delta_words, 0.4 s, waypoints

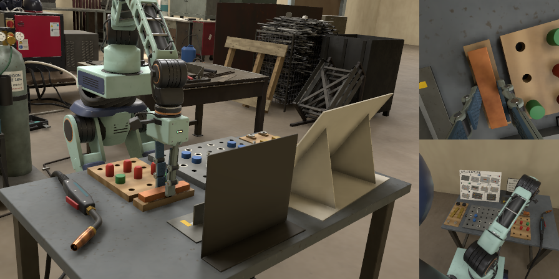R -82 445 991, 0 100 0, -67 0 75, 29. Base. Camera 488, 2 31 95, 100 -7 0

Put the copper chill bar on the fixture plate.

R up 40 away 10 tipaway 0 close 29 B500500500
